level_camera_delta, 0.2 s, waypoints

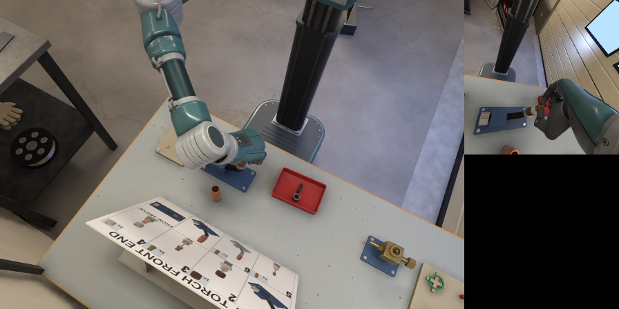R 22 710 323, 0 100 1, 86 0 52, 0, tips 18 35 106, 19 55 108, 6 44 69, -10 40 61, -21 40 55. Camera 863, 0 91 42, 100 1 0

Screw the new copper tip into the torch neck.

R498500499500599501499t501504498i500494497m500500495r500501497l500500498
